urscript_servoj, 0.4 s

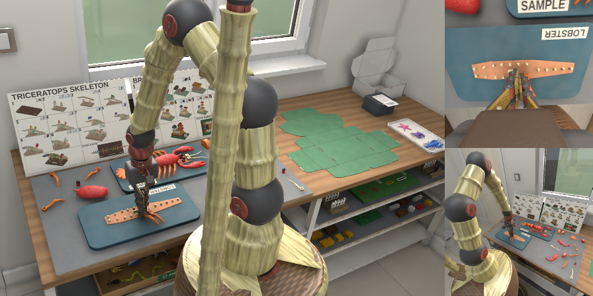R joints -3 13 36 111 0 19 18, 454 21 57, 0 0 -100, -25 -97 0, 0. Torso joints 208. Base. Camera -407 604 1000, 56 -61 -56, -69 -72 9
servoj([-0.0481, 0.2299, 0.6304, 1.9435, -0.0011, 0.3395, 0.3066])
rq_move(255)
set_torso([0.208])
set_base([0.000, 0.000, 0.0000])

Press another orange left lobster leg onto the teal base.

servoj([-0.0553, 0.1730, 0.6035, 1.9719, -0.0038, 0.3853, 0.3254])
rq_move(205)
